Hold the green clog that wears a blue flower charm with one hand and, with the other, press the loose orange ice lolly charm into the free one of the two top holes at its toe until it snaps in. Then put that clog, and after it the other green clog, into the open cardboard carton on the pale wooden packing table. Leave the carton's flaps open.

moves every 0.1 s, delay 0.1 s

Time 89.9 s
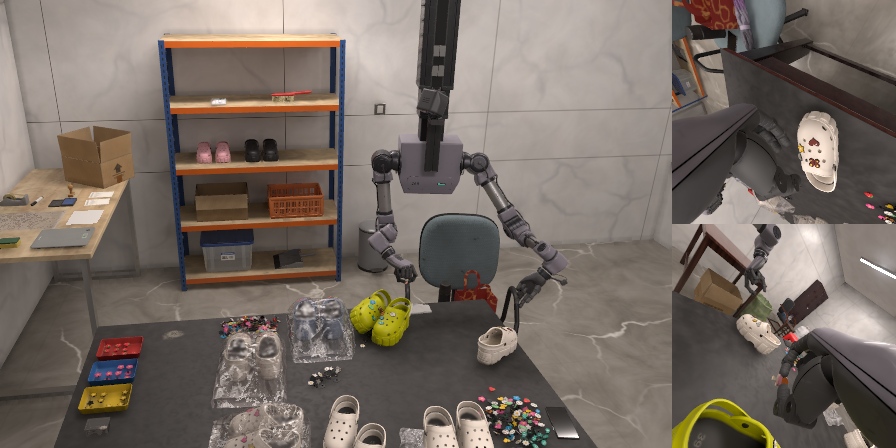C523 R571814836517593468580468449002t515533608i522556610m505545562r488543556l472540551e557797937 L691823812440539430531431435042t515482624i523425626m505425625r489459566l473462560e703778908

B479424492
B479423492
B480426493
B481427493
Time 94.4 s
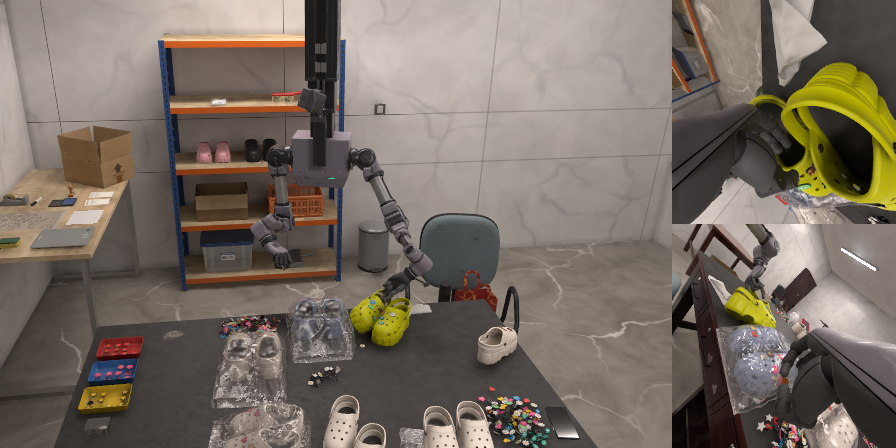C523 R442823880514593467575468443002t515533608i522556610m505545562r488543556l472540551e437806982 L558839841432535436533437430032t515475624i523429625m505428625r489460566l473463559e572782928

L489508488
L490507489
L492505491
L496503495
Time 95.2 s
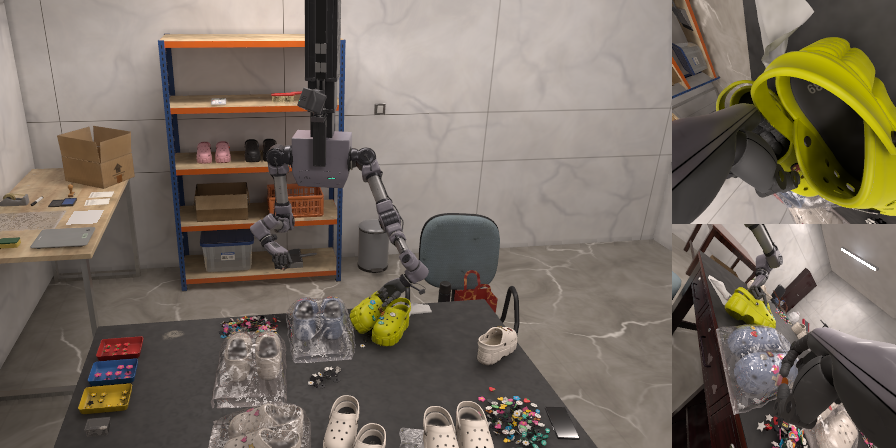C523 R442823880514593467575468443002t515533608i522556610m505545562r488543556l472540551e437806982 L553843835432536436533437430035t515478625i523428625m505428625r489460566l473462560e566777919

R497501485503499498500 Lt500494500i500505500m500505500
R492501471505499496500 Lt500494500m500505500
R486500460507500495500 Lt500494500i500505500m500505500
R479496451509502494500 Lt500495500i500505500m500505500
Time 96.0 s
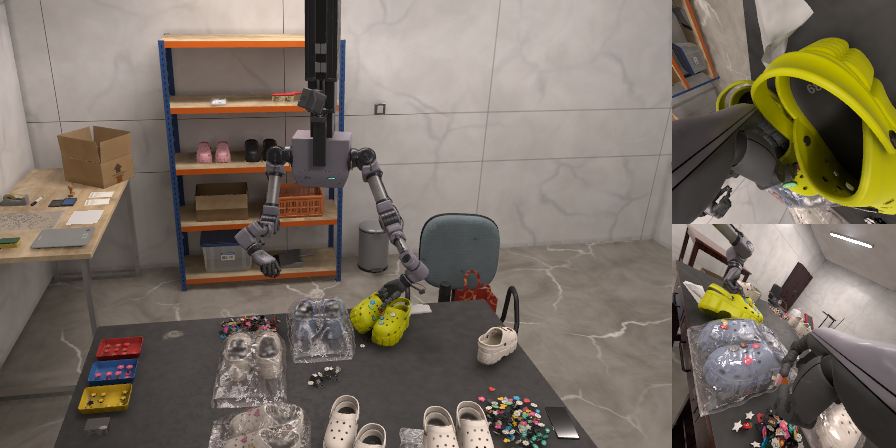C523 R430820853527595483569469435002t516533608i522556609m505545562r488543556l472540551e416795950 L553843835432536436533437430014t515467625i522439625m505439626r489460566l473462560e566777919

R487491485503503497500 Li499505500m500506500
R494496493 Li499506500m500506500
L499500501i499506500m500506500
R500500500500500500500 L499494500t500499500i500502499m500501499
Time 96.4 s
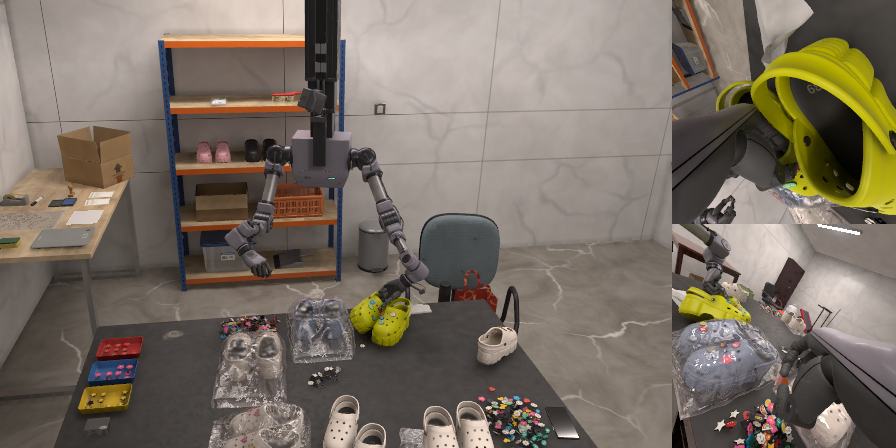C523 R425817848530594486566469431002t516533608i522556609m505545562r488543556l472540551e413791946 L553843835432536436533437430008t515468624i521445626m505446626r489460566l473462560e566777919

L499486500t501492498i500503498m500503498r500500499l500500499
L499476500t501491498i500503498m500503497r500500497l500500498
L499468501t501491498i500505499m500507497l500500497
R501500500 L498463500499502500500t501491498i500504499m500509496r500500497
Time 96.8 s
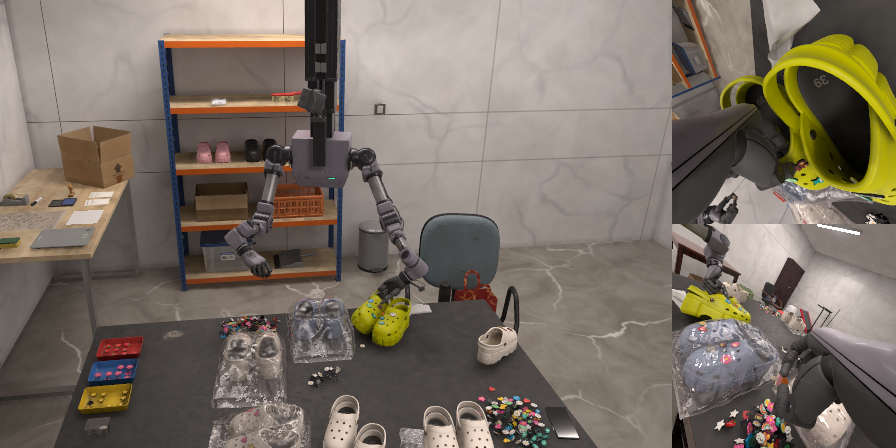C523 R424817848530595487566470431002t516533608i522556609m505545562r488543556l472540551e413791946 L553836836432536436533437429004t515464623i521448624m505444626r489460564l473462558e569781925

L496462499498504499500t502490497m500511495r500500497l500499498
L494459497496507498500t502490497i500504498r500499498
L493454496493510496500t503488496m500511494r500499498l500499498
L490452494491513495500t503487496i500504498
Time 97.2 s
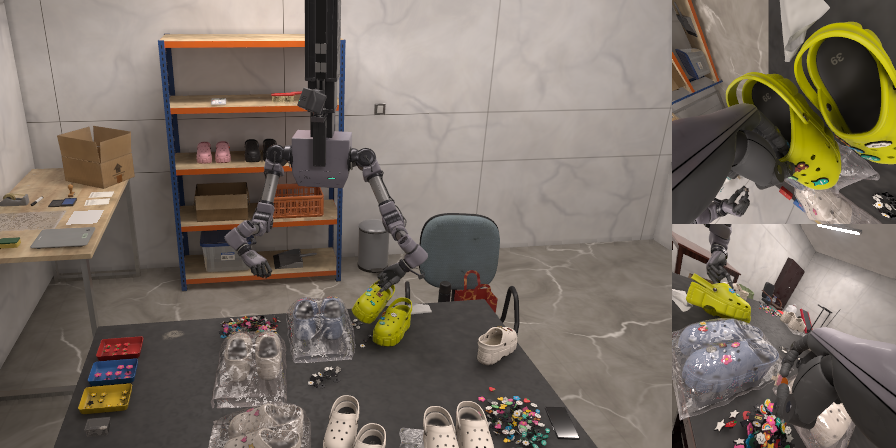C523 R425817848530595486566469431002t516533608i522556609m505545562r488543556l472540551e413791946 L551820835429535439526434430003t514464624i521449624m505445626r489459561l473462556e572781926

L486452492490515493500
L479461491490517493500t503485495i500506498m500512494r500500499l500500499
L472470490489519492500
L466481489488520492500t502484494i499508497m500513493r500500499
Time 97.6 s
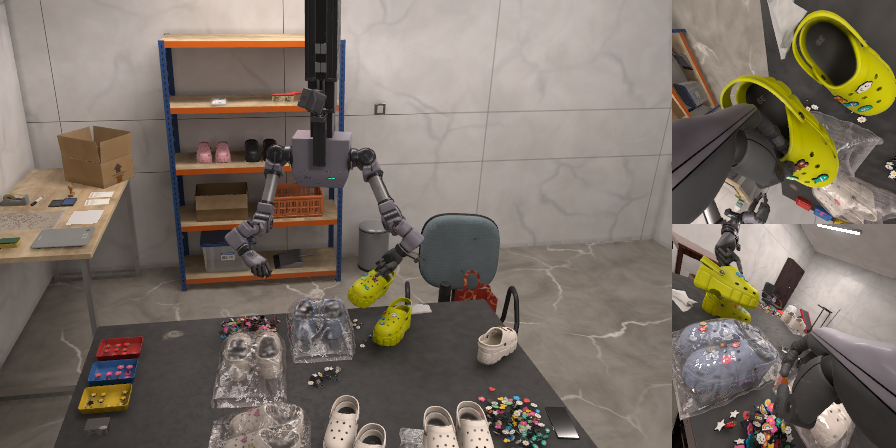C523 R425817848530595486566469431002t516533608i522556609m505545562r488543556l472540551e413792946 L544802833420535451504422437002t515463624i521448625m505445626r488459560l473461554e566777919

L463488489488519491500t502483493m500513493r500499499
L463493489488519491500t503482493i499509496m500513493r500499499l500499499
L461494489488519491500t503481492m500514492r500499499
L460494488488519491500t503480492i499510495r500500499
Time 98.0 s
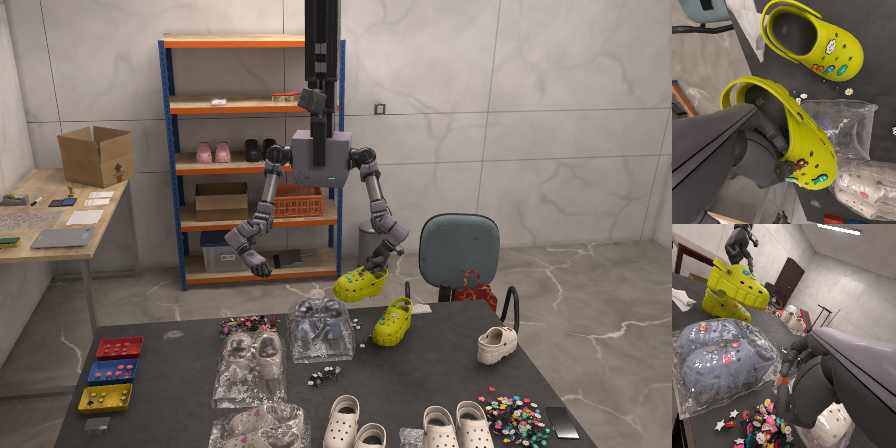C523 R425817848530595486566470431002t516533608i522556609m505545562r488543556l472540551e413792946 L529797829413539468478414455001t515463623i521448625m505446626r488458559l472461553e550774912

L460494489488519491500
L462494489488519491500t503479491i499512495m500515492r500500499l500500499
L462494489488519491500t502478490i499513494
L461494489488518491500
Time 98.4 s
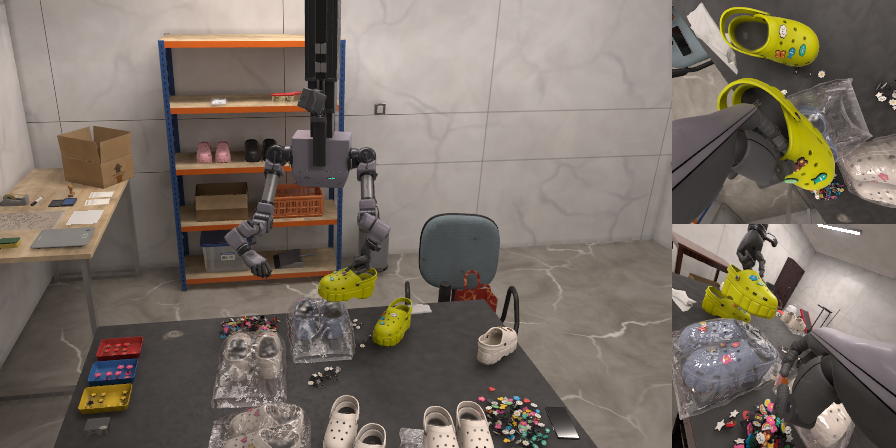C523 R425817848530595486566470431002t516533608i522556609m505545562r488543556l472540551e413792946 L512795825412546486458412479000t516462623i521447625m505447625r488458557l472460552e534768907

L463495490488517492500t502477489i499514493m500515491r500499499l500500499
L472496492491513494500
L481497495494509496500
L491498497497504497500
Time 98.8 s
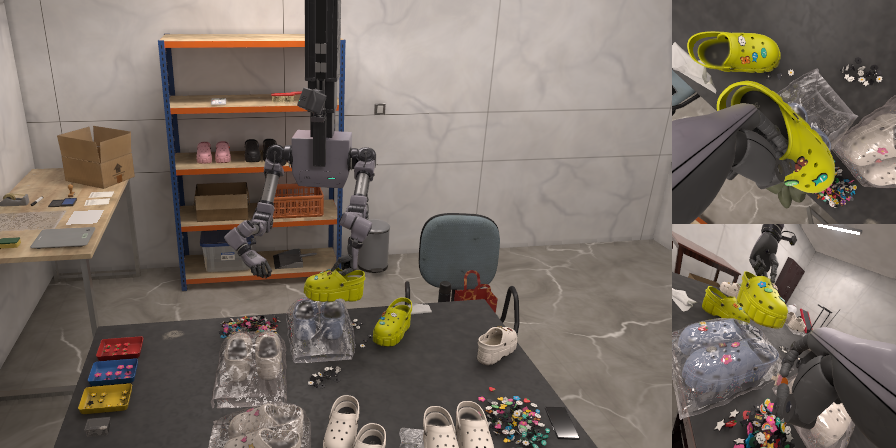C523 R425817848530595486566470431002t516533608i522556609m505545562r488543556l472540551e413792946 L499794822415553498447415503000t516461623i521447625m505447625r488457556l472460551e524763905

L497499499499501499500
hold
hold
hold
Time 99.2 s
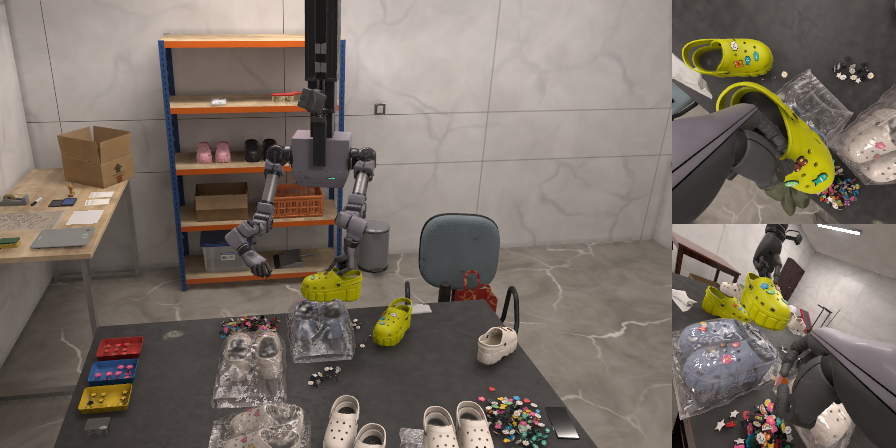C523 R425817848530595486566469431002t516533608i522556609m505545562r488543556l472540551e413792946 L497794822416554499446416506000t516461623i521446625m505447625r488457556l472460551e523763905

B501505503
B503513509
B505524517
B507533523
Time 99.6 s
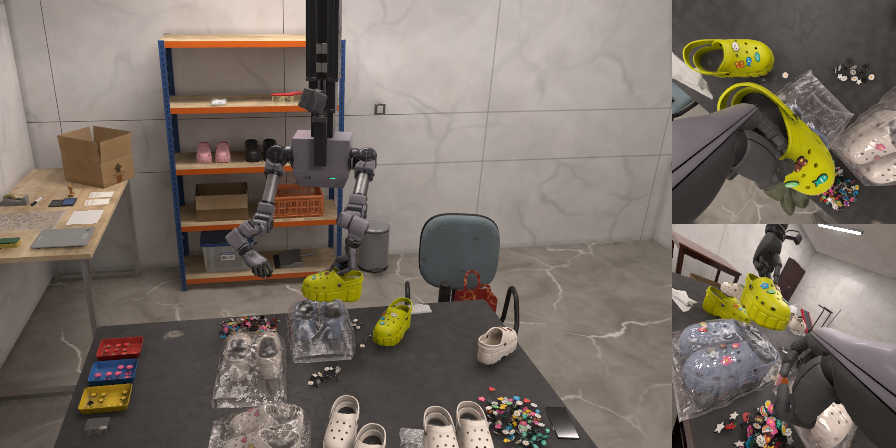C523 R430817846530595487567470432002t516533608i522556609m505545562r488543556l472540551e418792943 L502794821416554497446416504000t516461623i521446625m505447625r488457556l472460551e529763905

Lt501478490i499516493r500500499l500499500 B508542529
B509549534
B510556539
B512562543
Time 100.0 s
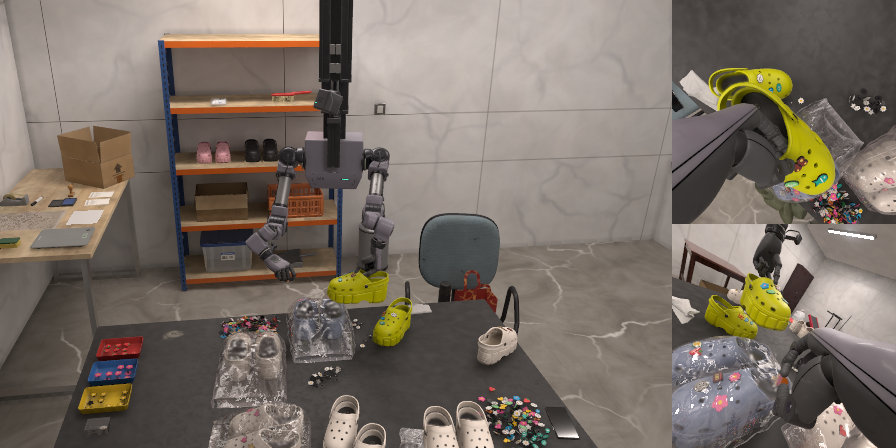C523 R461817836531595490572470438002t516533608i522556609m505545562r488543556l472540551e443791931 L535794818417554490446416500000t516461623i521446625m505447625r488457556l472460551e557763904

B512567547
B512569549
B513572551
B513571550
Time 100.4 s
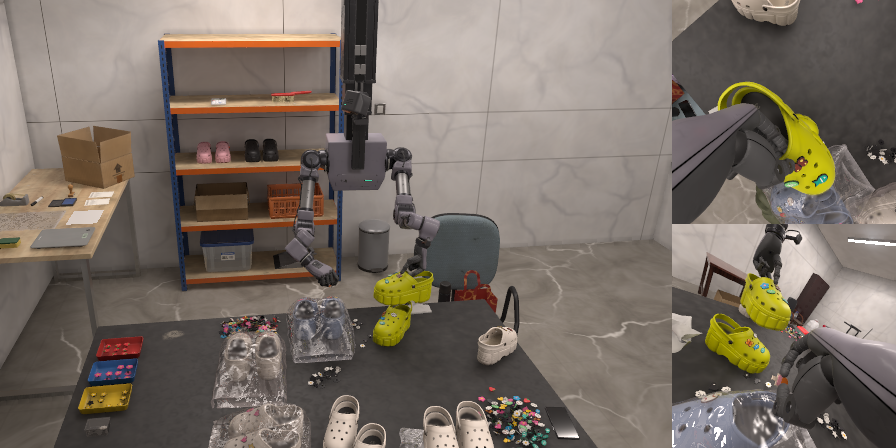C523 R510817827532595494580470449002t516533608i522556609m505545562r488543556l472540551e480791918 L587794819419554479446416492000t516461623i521446625m505447625r488457555l472459551e597763907

B512569548
B512566546
B511563544
B511559542
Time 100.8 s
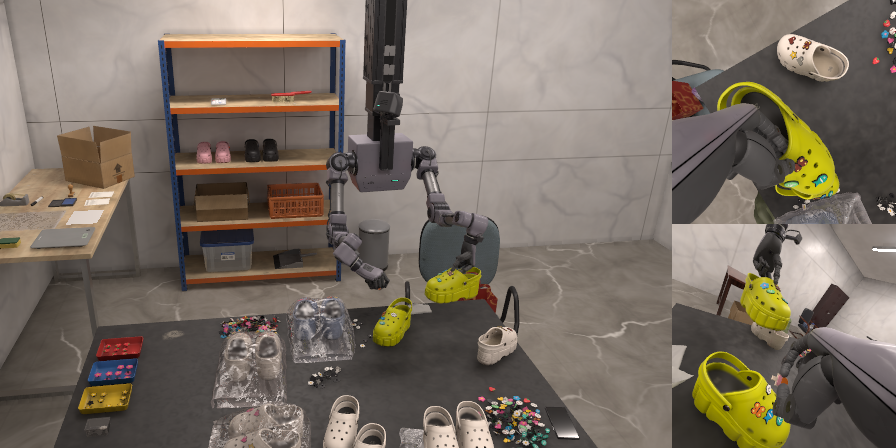C523 R561817824532595499587470460002t516533608i522556609m505545562r488543556l472540551e518791910 L638794827422554468448416485000t516461623i521447625m505447625r488457555l472459551e635763915

B510552537
B509544531
Lt500479491 B507536525
B505526518
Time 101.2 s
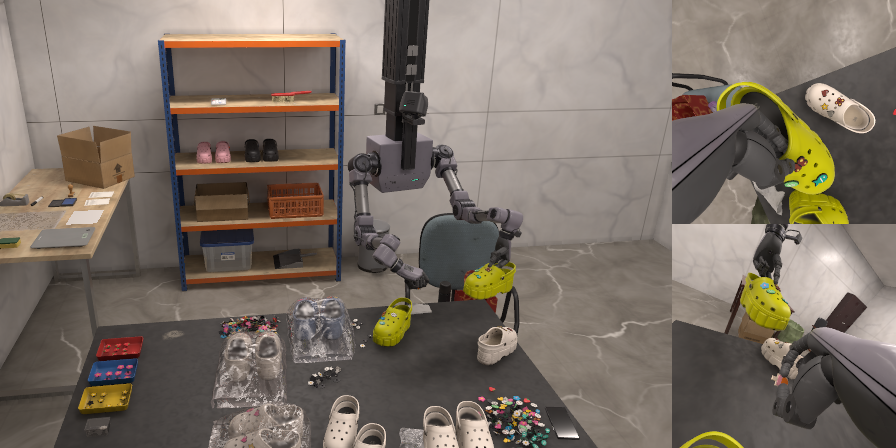C523 R595817826533595502590470468002t516533608i522556609m505545562r488543556l472540551e540791908 L672794836426554461449416480000t516461623i521446625m505447625r488457555l472459551e656763922

B503516511
Rt501509495i499495499 B501506505
hold
hold
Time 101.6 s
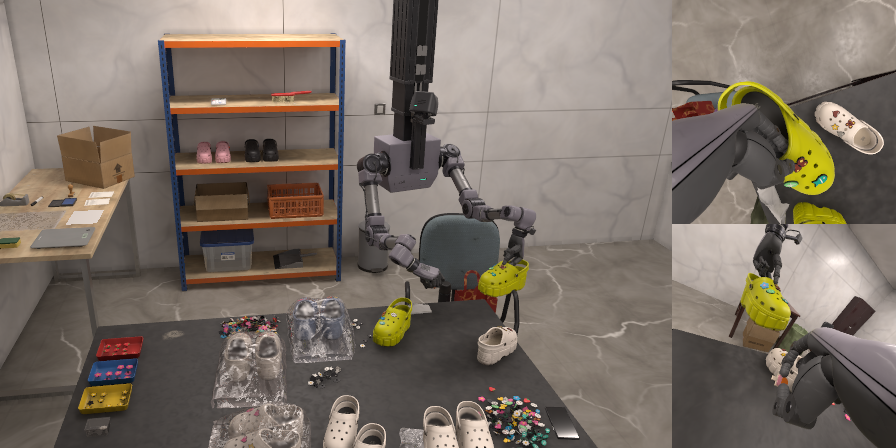C523 R609817828532595503591470472002t515533608i522557610m505545562r488543556l472540551e550791908 L685794841427554458450416478000t516462623i521447625m505447625r488457555l472459551e666763926

hold
hold
L498504500
Ri499493496 L494511500501499500500
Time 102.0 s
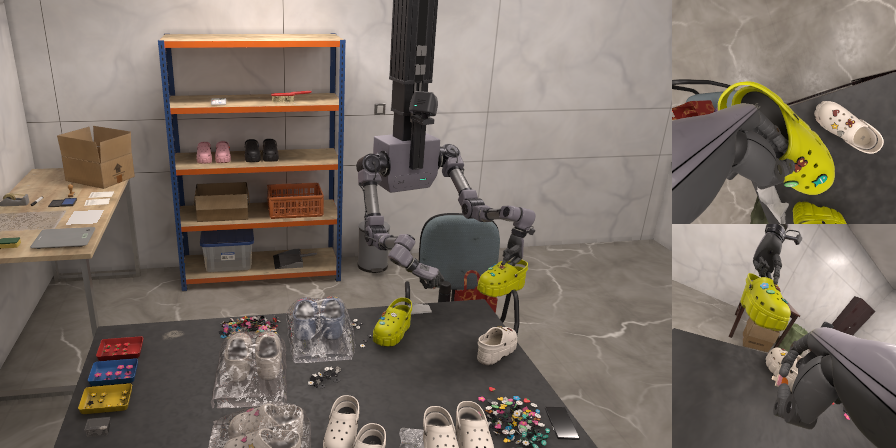C523 R608817828533595503591469472002t515533608i522557611m505545562r488543556l472540551e550792908 L684794841427554458450416478000t516462623i521447625m505447625r488457555l472459551e666763926

R504503500500500501500 L487522500501499499500
R510507500499500502500 L482531500502498499500
R517512500499500503500 L479538500502498498500
R521515500499500503500 L478540500502497498500
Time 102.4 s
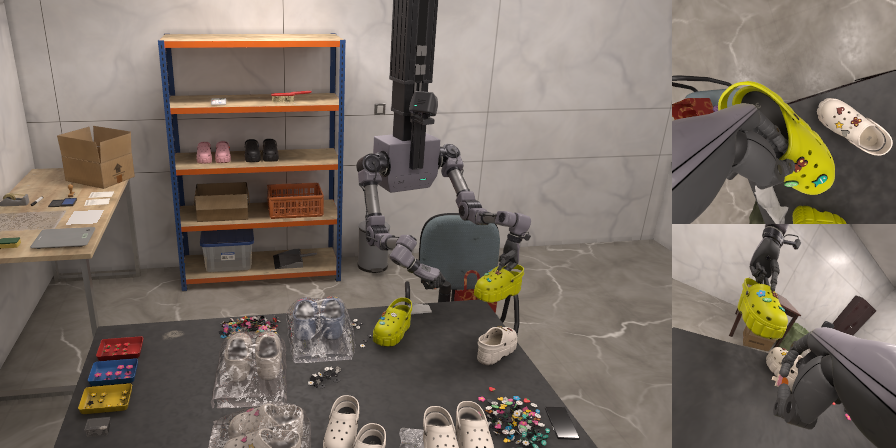C523 R611819828531595502591471472002t515533608i522556610m505545562r488543556l472540551e554791908 L678804841429556458450417476000t515462623i521447625m505447625r488457555l472459551e660768928

R524517500499500504500 L477542500502497498500
R523516500498500504500 L477541500502497498500
R523516500498500504500 L477541500502497498500
R523517500498500503500 L478540499502497499500
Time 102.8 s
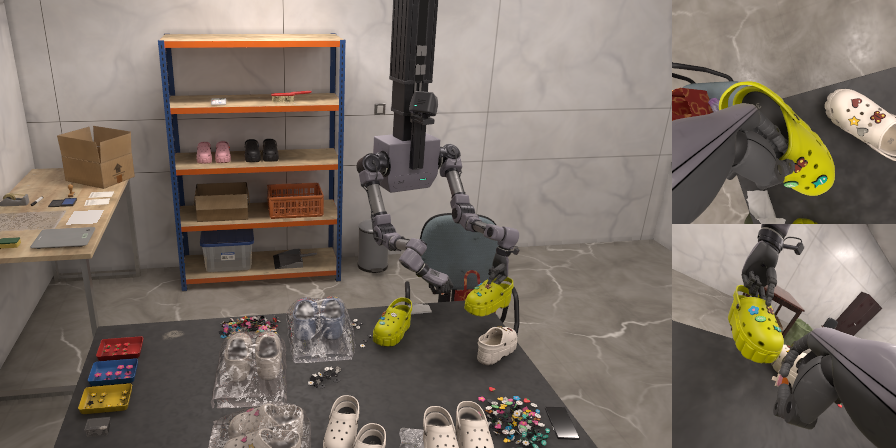C523 R620826828526597501593475472002t515533608i522556610m505545562r488543556l472540551e564789909 L669821841432559457448419471000t515462623i521447625m505447625r488457555l472459551e653772930

R523517501499500503500 L483533500502498499500
R522516503499500503500 L489525500
R521515504 L494519500
R519515504499500501500 L497516500
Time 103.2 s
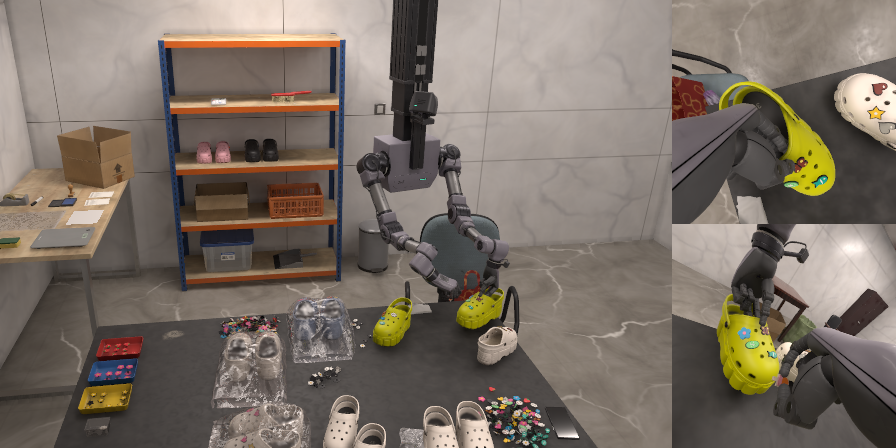C523 R629832829522598500594479473002t515533608i522556610m505545562r488543556l472540551e571786909 L663835841433561456448420469000t515462623i521447625m505447625r488457555l472459551e650772930

R519515505 L500513499
R519514506 L501510499500499499500
R518514506 L501506500
R517514506
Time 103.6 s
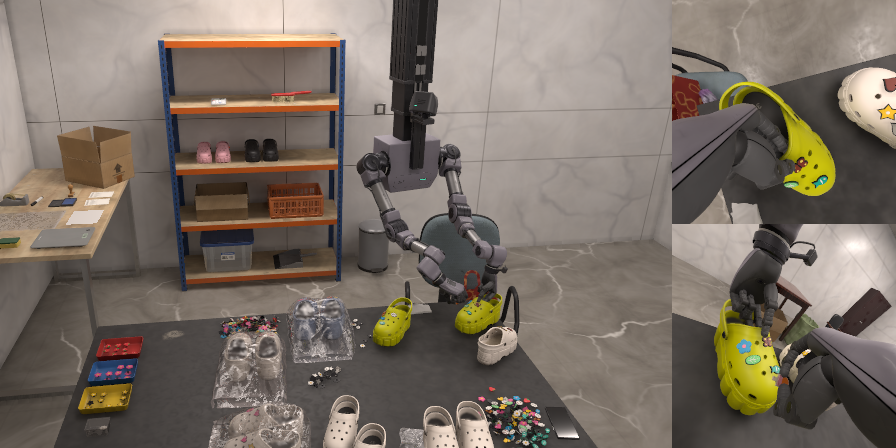C523 R637839831521598499594479473002t515533608i522556610m505545562r488543556l472540551e576784909 L662840841434561456448421468000t515462623i521447625m505447625r488457555l472459551e651771929

R515512506
R511510505
R505505502
R502501501
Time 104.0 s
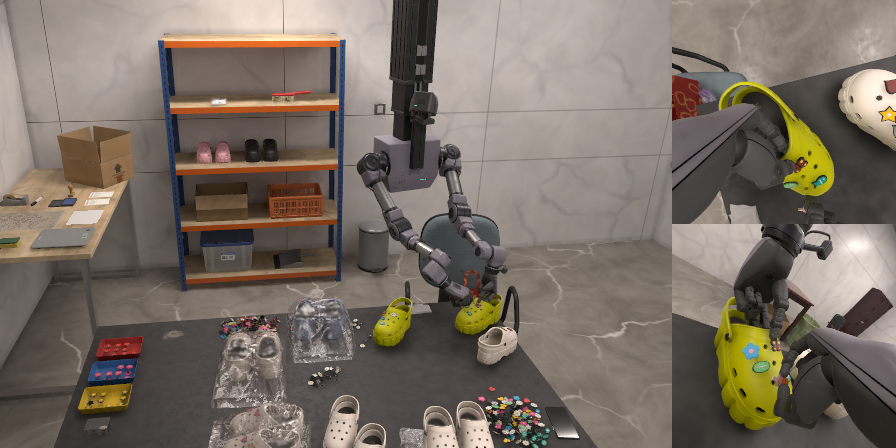C523 R643843833521598499594479473002t515533608i522556610m505545562r488543556l472540551e579783909 L663840841434561456448421468000t515462623i521447625m505447625r488457555l472459551e651771929

hold
hold
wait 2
R499500499
hold
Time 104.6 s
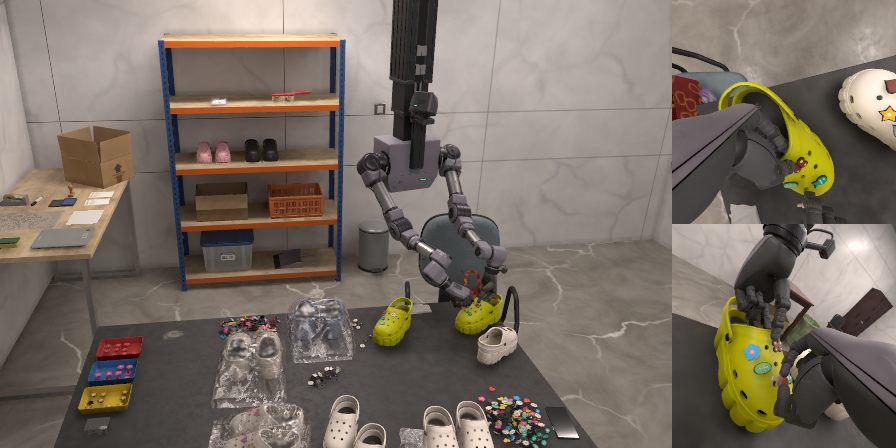C523 R643843833521598499594479473002t515533608i522556610m505545562r488543556l472540551e579783909 L662840841434561456448421468000t515462623i521447625m505448625r488457555l472459551e651771929

hold
hold
R501502499501500503500 Li499516492m500513492
R503503498502500505500
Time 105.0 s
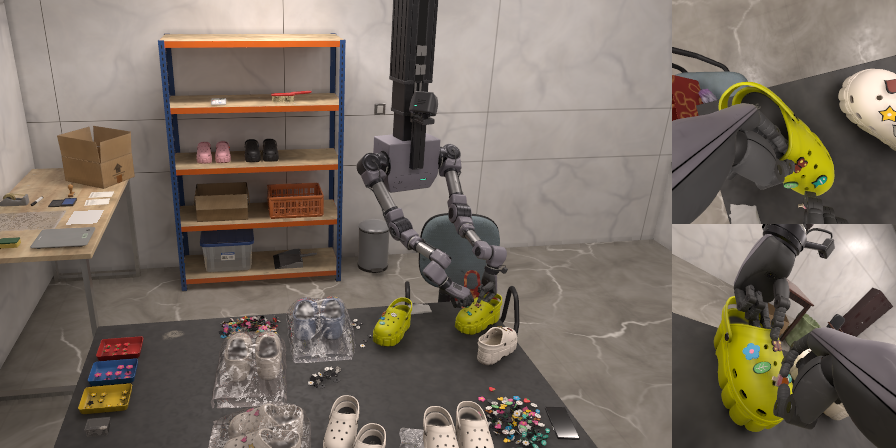C523 R643844832521598499594480473002t515533608i522556610m505545562r488543556l472540551e579782908 L662840841434561456448421468000t515462623i521447625m505448625r488457555l472459551e651771929

R504504497502500506500
R504505498502500506500
R502505499
R501503500t503509496i499494498
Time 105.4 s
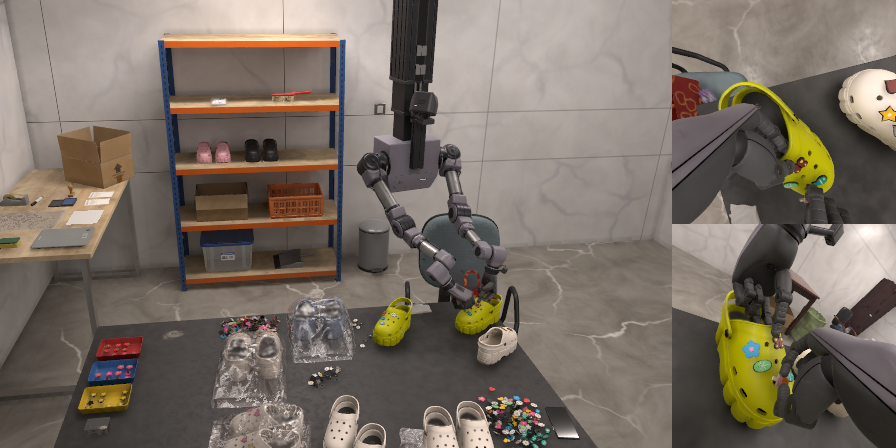C523 R644845832513599502595488473002t515533608i522556610m505545562r488543556l472540551e582776904 L663840841434561456448421468000t515462623i521447625m505448625r488457555l472459551e651771929

hold
R500501500
hold
hold
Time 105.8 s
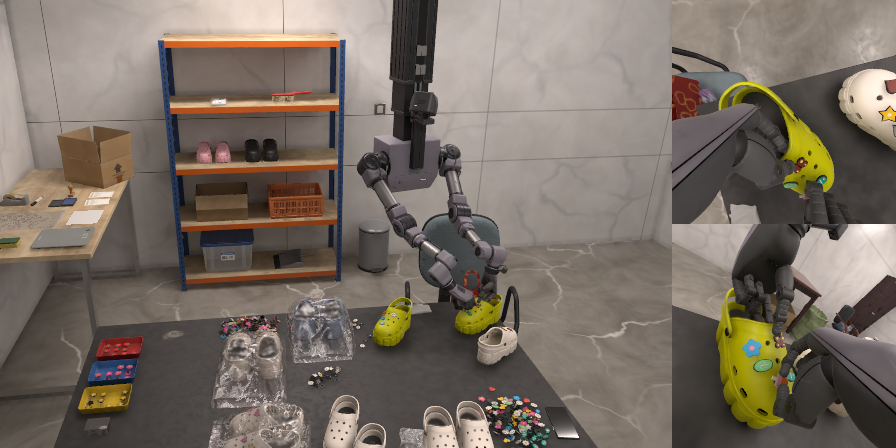C523 R644846832513599502595488473003t515533609i522556610m505545562r488543556l472540551e583776904 L663840841434561456448421468000t515462623i521447625m505447625r488457555l472459551e651771929

R500500500498499500500
R500501500497498500500
R500502501498498500500
hold
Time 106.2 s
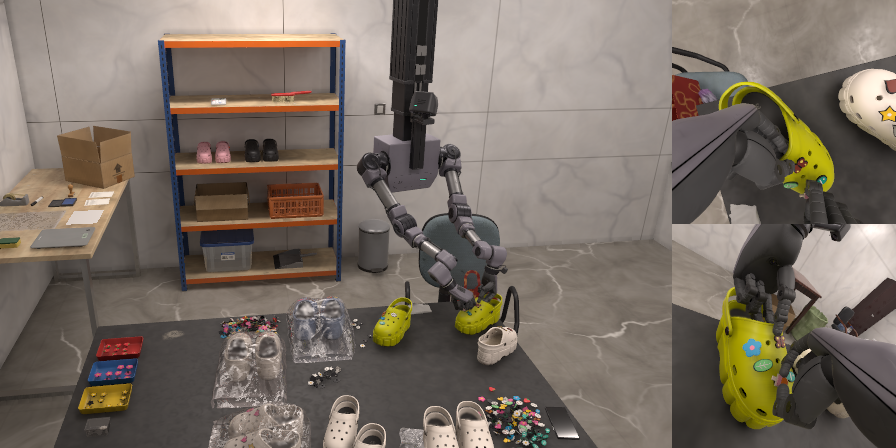C523 R644846832513599500596488475003t515533609i522556610m505545562r488543556l472540551e583777905 L663840841434561456448421468000t515462623i521447625m505447625r488457555l472459551e651771929

R500501500
R500501500
R500502500
hold
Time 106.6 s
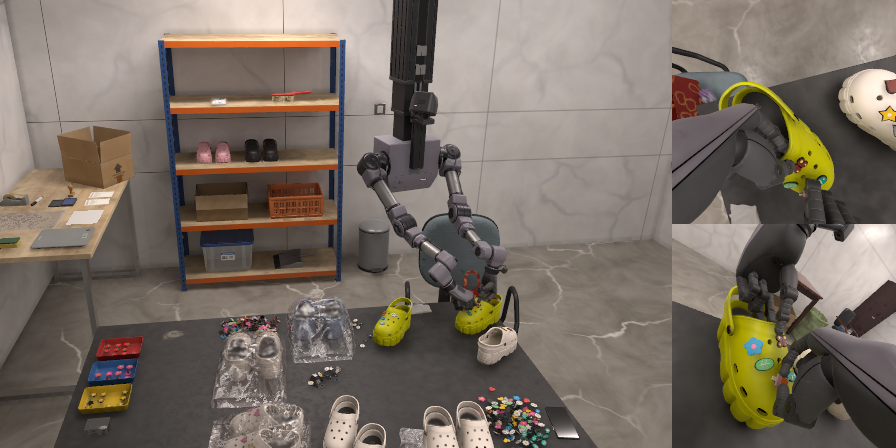C523 R645847832513599500596488475003t515533609i522556610m505545562r488543556l472540551e583776904 L663840841434561456448421468000t515462623i521447625m505447625r488457555l472459551e651771929

hold
hold
R500501500501500499500
R500502500502500497500
R500503500502500495500
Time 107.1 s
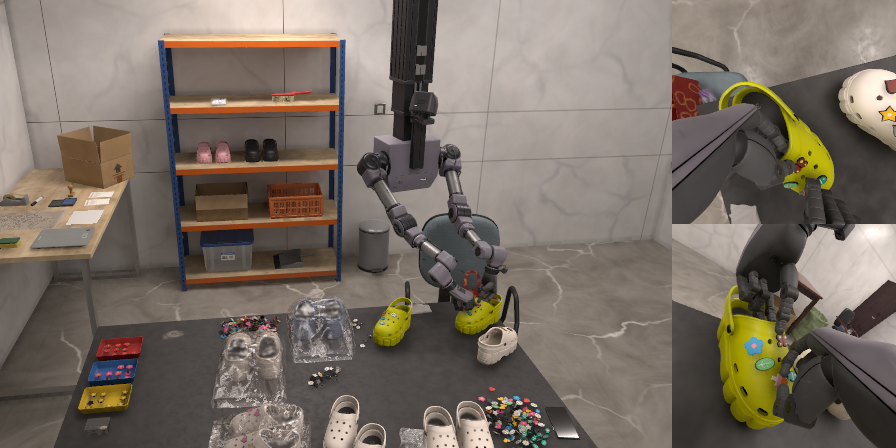C523 R645847832514599501596487475003t515533609i522556610m505545562r488543556l472540551e582775903 L663840841434561456448421468000t515462623i521447625m505447625r488457555l472459551e651771929

R499502500502500494500
R499502500503500494500
R499503500503500493500
R500503500503500494500
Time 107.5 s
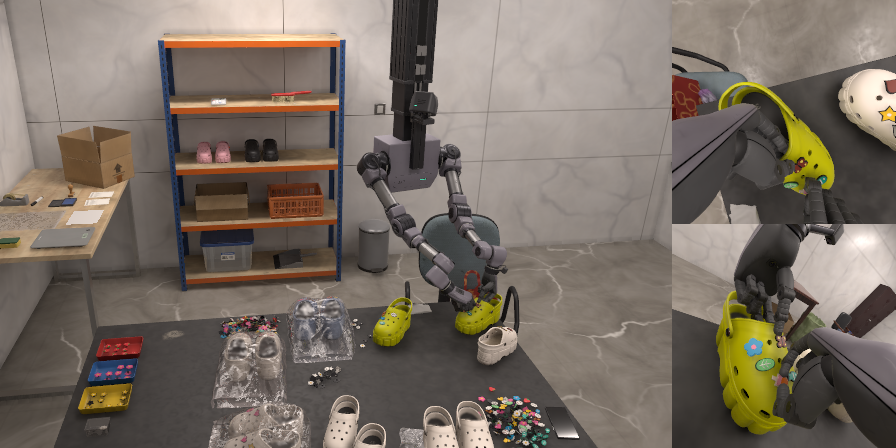C523 R645848832522597504595480474003t515533608i522557610m505545562r488543556l472540551e580774900 L663840841434561456448421468000t515462623i521447625m505447625r488457555l472459551e651771929

R500503501503500495500
R500502501
hold
R500502501
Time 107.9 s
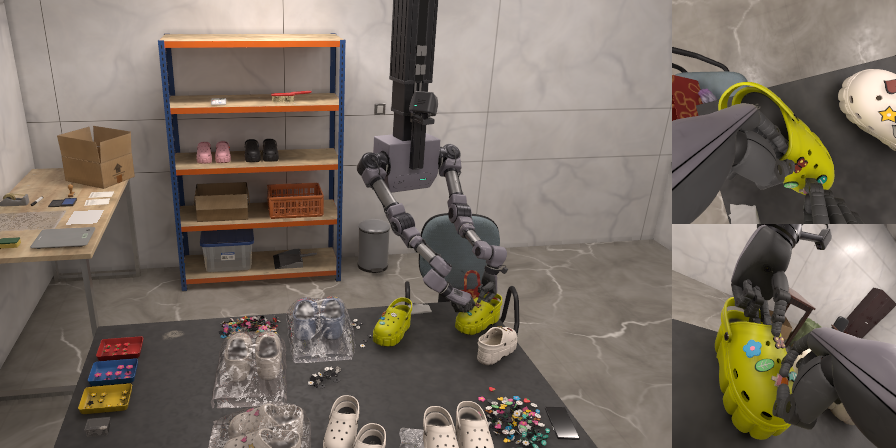C523 R645848832527596507593475474003t515533608i522557610m505545562r488543556l472540551e579772898 L663840841434561456448421468000t515462623i521447625m505447625r488457555l472459551e651771929

hold
hold
R500503501t502511495i499492496m500500501
R501504502t503517492i499487492r500499501
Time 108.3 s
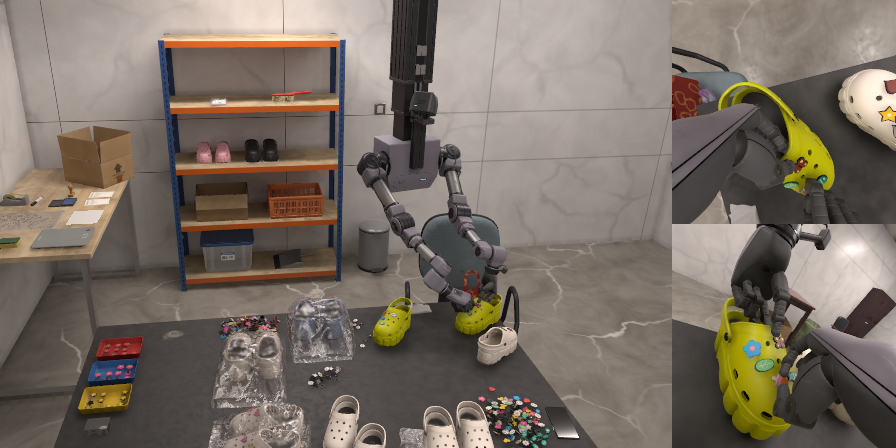C523 R645848832528596507593475474003t515533608i522557610m505545562r488543556l472540551e579772897 L663840841434561456448421468000t515462623i521447625m505447625r488457555l472459551e651771929

Rt504519490i499485490
R501505503i499485491
R501505503
R502506504i499486493m500500499r500501499
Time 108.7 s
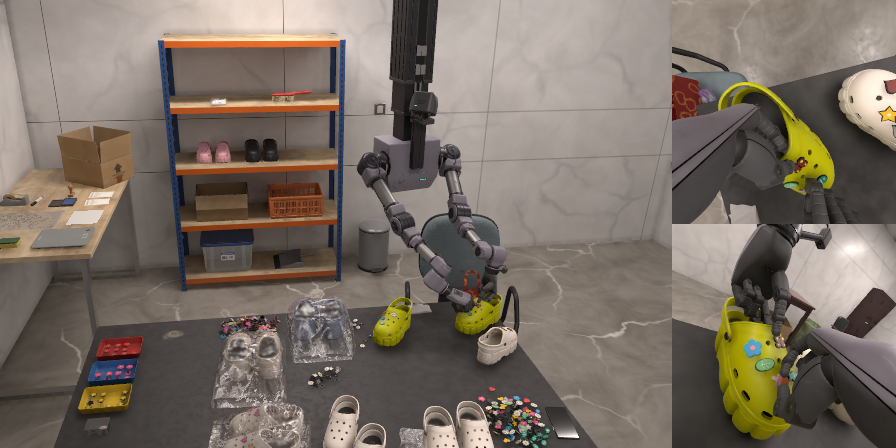C523 R645848832527596507593475474003t515533608i522556608m505545563r488542556l472540551e579771897 L663840841434561456448421468000t515462623i521447625m505447625r488457555l472459551e651771929

R502507505
Rt503518492i499485491
hold
R501508505
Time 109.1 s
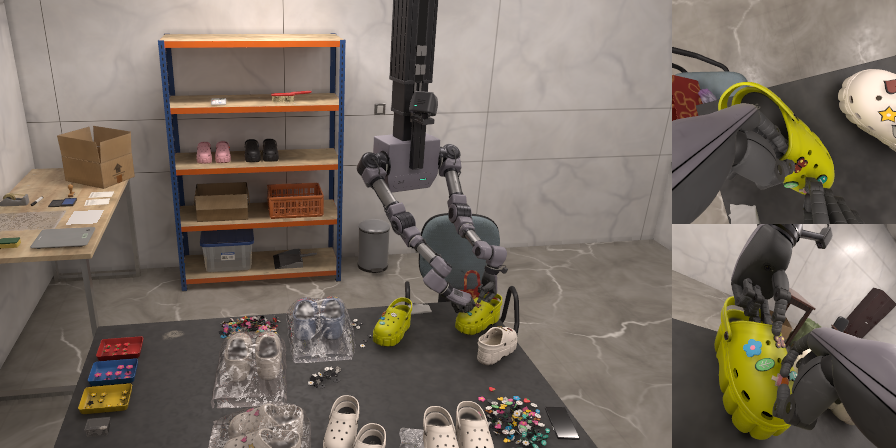C523 R645848831527596507593475474003t515532607i522555608m505545562r488543556l472540551e580770897 L663840840434561456448421468000t515462623i521447625m505447625r488457555l472459551e651771929

hold
R501507505
hold
hold
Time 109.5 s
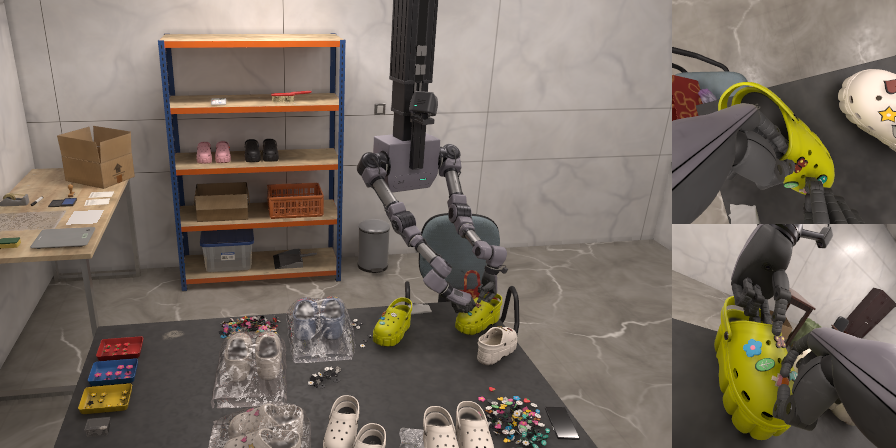C523 R646849831527596507593475474003t515532607i522555607m505545562r488543556l472540551e580769896 L663840840434561456448421468000t515462623i521447625m505447625r488457555l472459551e651771929

R500506505
R500504504
R500503503
R499501502
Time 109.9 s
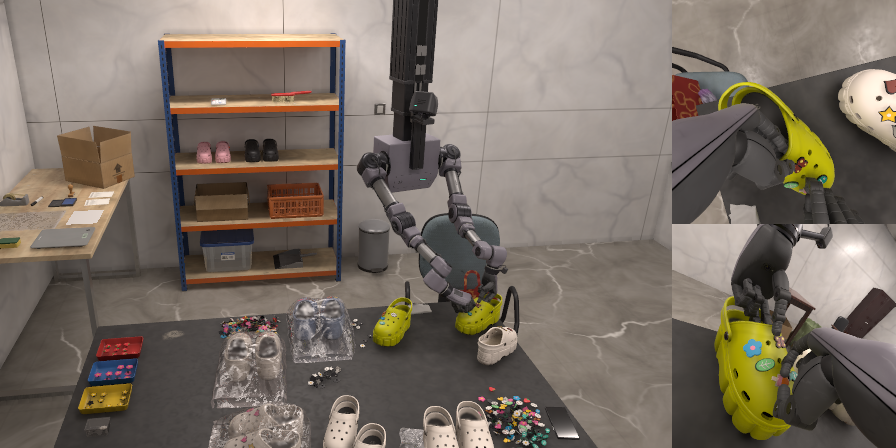C523 R646848831527596507593475474003t515532607i522555608m505545562r488543556l472540551e580771897 L663840840434561456448421468000t515462623i521447625m505447625r488457555l472459551e651771929

R498500502
R499499501 Lt499479491i499517492m500512493
R499499501
R499499500
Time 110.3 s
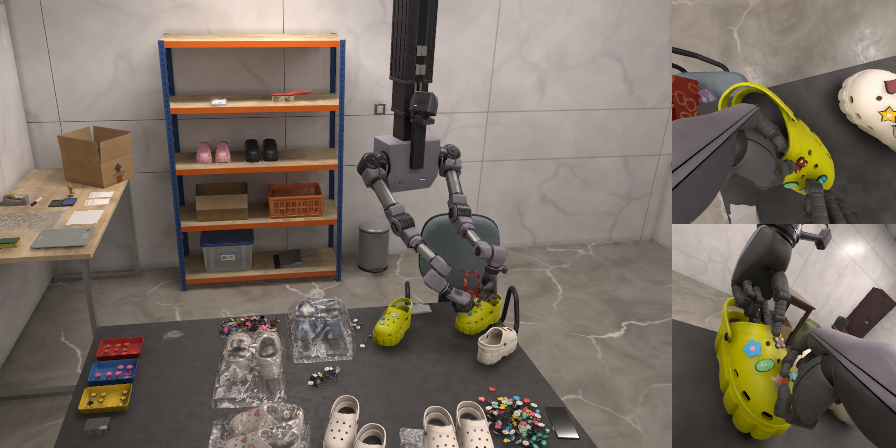C523 R645848832527596507593475474002t514533608i522556609m505545562r488543556l472540551e579773898 L663840841434561456448421468000t515462623i521447625m505447625r488457555l472459551e651771929

R499499500
R499498500
hold
hold
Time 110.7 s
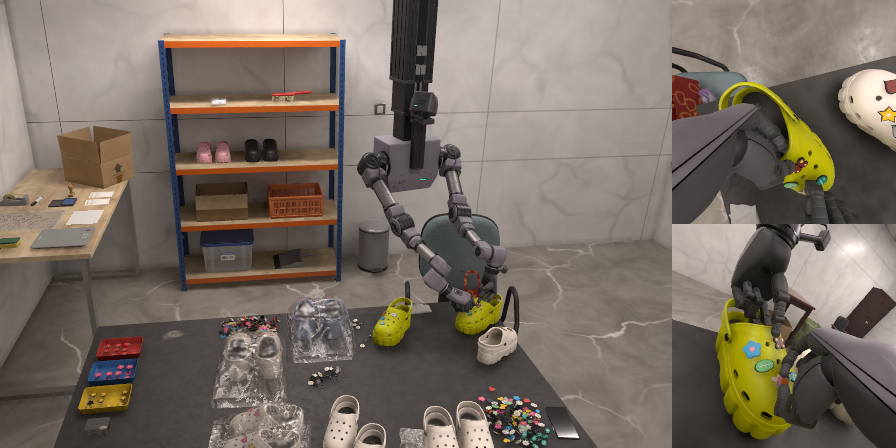C523 R645847832527596507593475474002t514533609i522556609m505545562r488543556l472540551e579774899 L663840840434561456448421468000t515462623i521447625m505447625r488457555l472459551e651771929

hold
R499499500t504516491
R499497500t504514492i499487492
R498495500500501502500t503512493i499489493
R498493499501502504500t503512494i499491495
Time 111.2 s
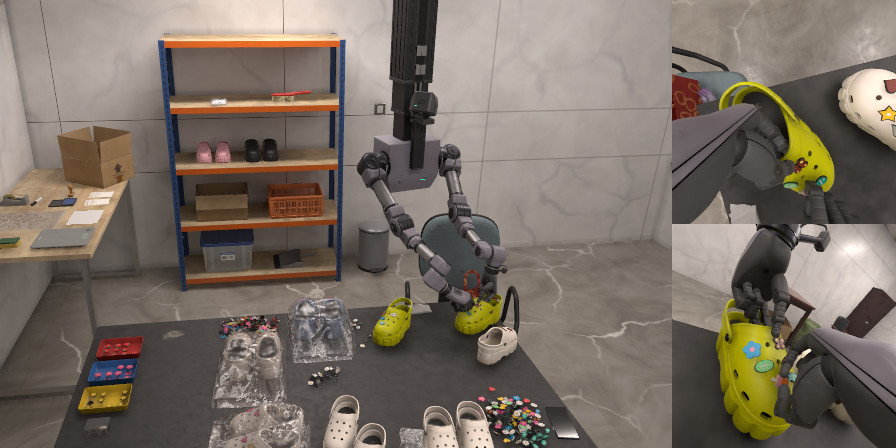C523 R645846832527596507593475474002t514532609i521553607m505545562r488543556l472540551e579775900 L662840841434561456448421468000t515462623i521447625m505447625r488457555l472459551e651771929

R498495501502502506500t504512494i500495499
R499495500502502507500t504511494
R500497501501501505500t503511494
R500498500i500496499
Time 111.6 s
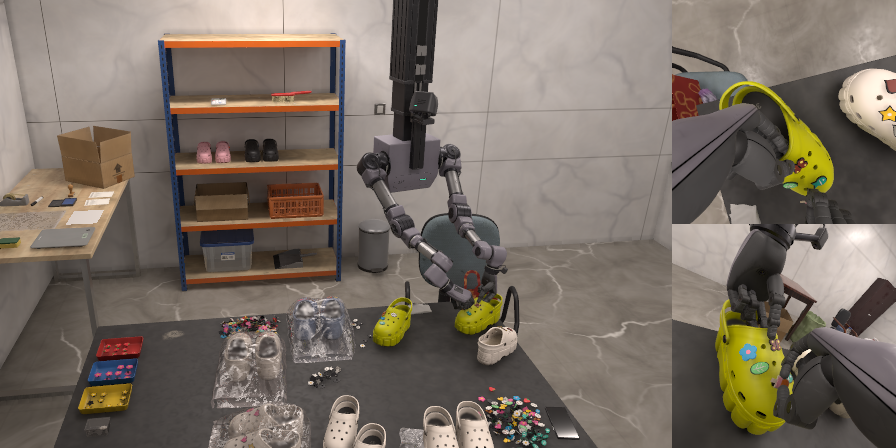C523 R644844832519598508594484470002t514532610i521553607m505545562r488543556l472540551e580776902 L662840841434561456448421468000t515462623i521447625m505447625r488457555l472459551e651771929

Rt503510494
hold
hold
R500501501499497501500
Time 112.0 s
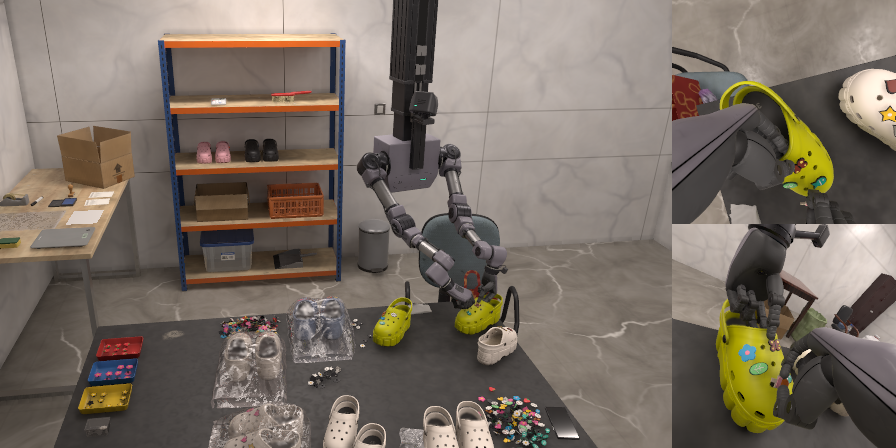C523 R644844832518598508594485471002t514532610i521553608m505545562r488543556l472540551e580776902 L663840841434561456448421468000t515462623i521447625m505447625r488457555l472459551e651771929

R500502501498493503500
R501503501496490504500i500497499
R501503501496490504500
R501504502497493503500
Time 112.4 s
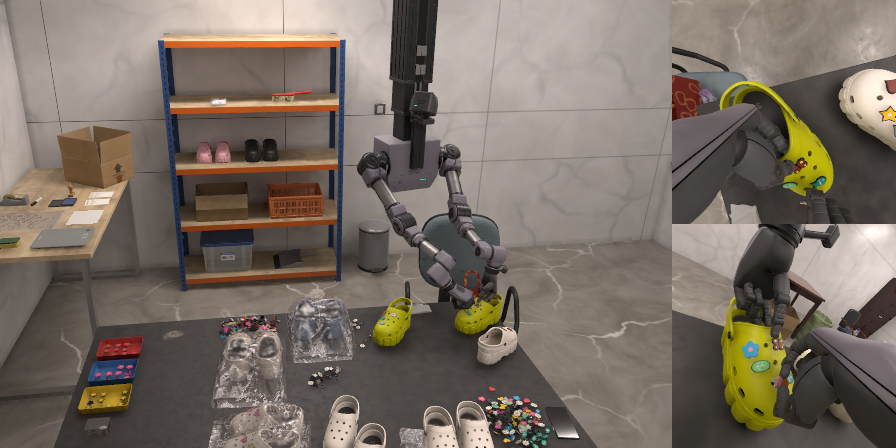C523 R644845832515599507597487479002t514532610i521554608m505545562r488543556l472540551e582772900 L663840841434561456448421468000t515462623i521447625m505447625r488457555l472459551e651771929

R501504501499497501500
R501504501
hold
hold
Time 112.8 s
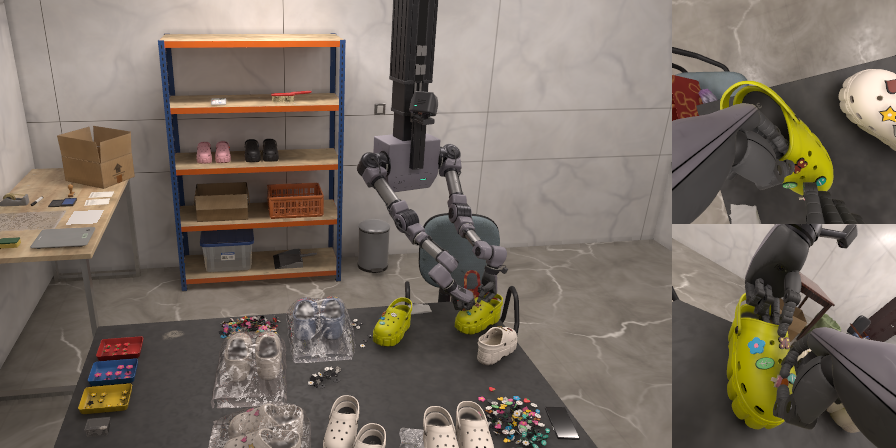C523 R644846832512599505598489485002t515532609i522554608m505545562r488543556l472540551e583766896 L663840841434561456448421468000t515462623i521447625m505447625r488457555l472459551e651771929

hold
hold
R500501501
Lt501479491i499518491m500512494
R500501501
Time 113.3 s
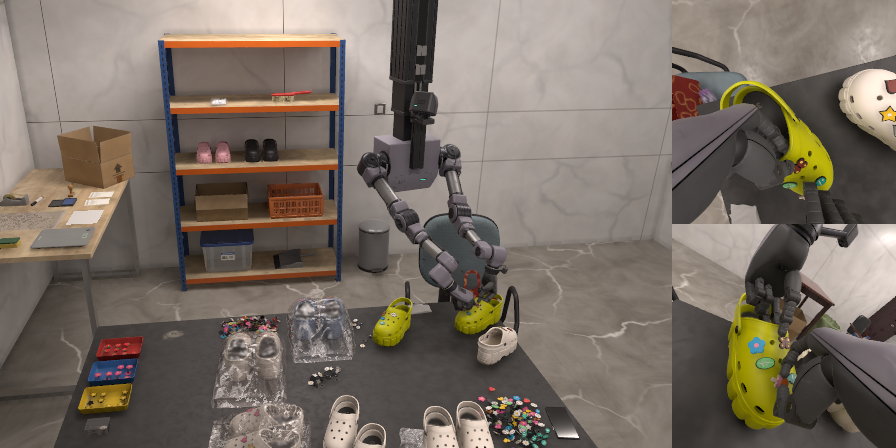C523 R644846832512599505598489485002t515532609i522554608m505545562r488543556l472540551e583767896 L663840841434561456448421468000t515462623i521448625m505447625r488457555l472459551e651771929

R500501500
R500502500
R500501500500501499500
Rt503510494i500497500
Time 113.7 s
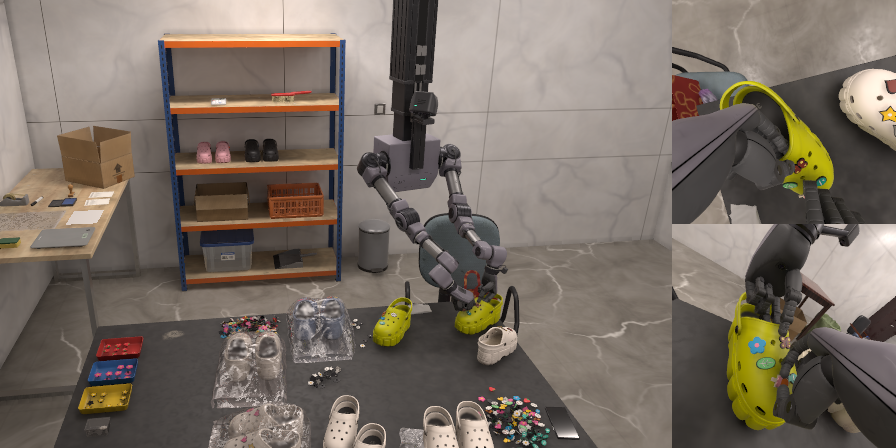C523 R645847832512599505598488485002t515532609i522554608m505545562r488543556l472540551e584766895 L663840841434561456448421468000t515463623i521448625m505448625r488457555l472459551e651771929

R499502501
R500501500
hold
hold
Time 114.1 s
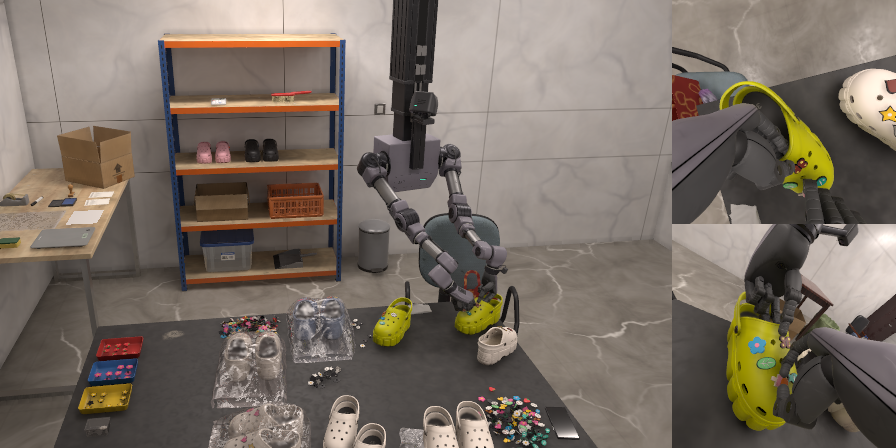C523 R645847832513599505598488484003t515533609i522556610m505545562r488543556l472540551e583766895 L663840841434561456448421468000t515463623i521448625m505448625r488457555l472459551e651771929

hold
Ri499494497
R500501500500501499500
R499501500501502498500
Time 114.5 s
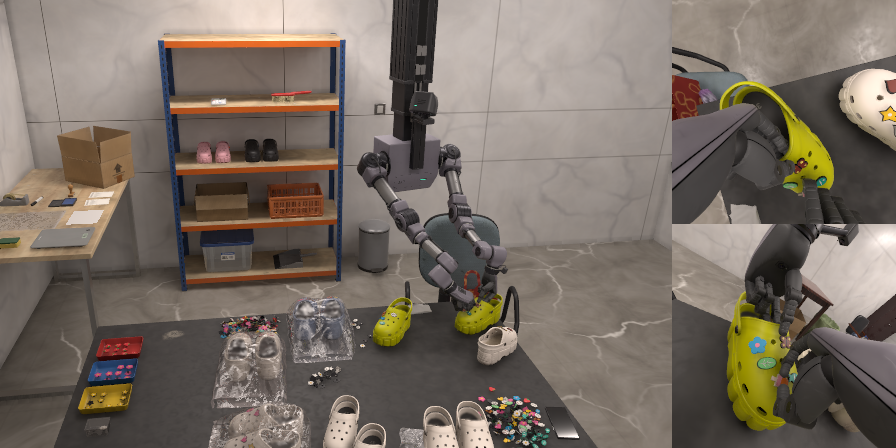C523 R645847832513599505598488484003t515533609i522556609m505545562r488543556l472540551e583766896 L663840841434561456448421468000t515463623i521448625m505448625r488457555l472459551e651771929

R499501500502503496500
R499501500502503495500
R499501500502504495500
R499501501502503496500
